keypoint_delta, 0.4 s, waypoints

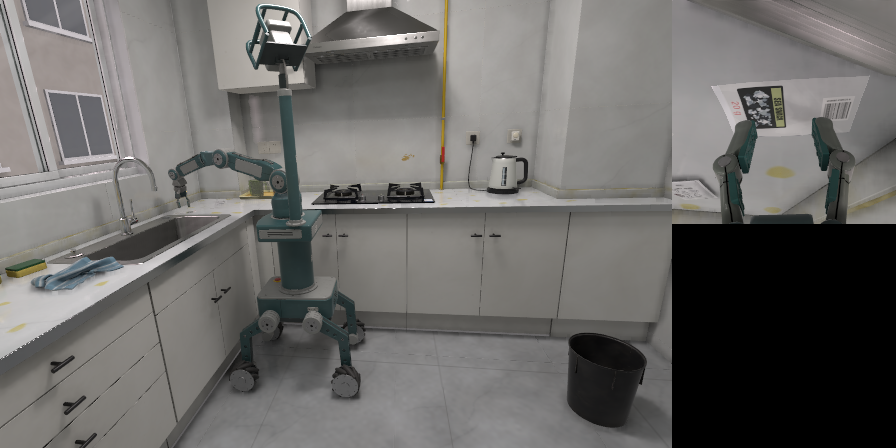R -907 390 2005, -6 97 23, -97 0 -25, 40. Base. Camera 1236, -1 26 96, 100 5 0

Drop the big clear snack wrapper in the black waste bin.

R498510504499501501499500501
